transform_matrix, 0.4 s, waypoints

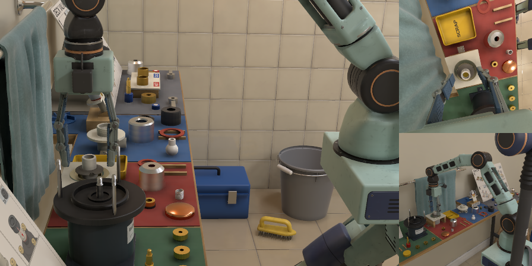R 584 100 96, -1 0 -100, -100 -1 0, 66. Base. Camera 466 1103 521, -7 -93 -36, -100 7 3
matrix: 0.014 -1.000 -0.005 0.584 -1.000 -0.014 0.001 0.100 -0.001 0.005 -1.000 0.096; gripper: 0.066
base: 0.000 0.000 0.000

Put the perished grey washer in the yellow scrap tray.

matrix: 0.014 -1.000 -0.001 0.584 -1.000 -0.014 0.001 0.100 -0.001 0.001 -1.000 0.083; gripper: 0.034
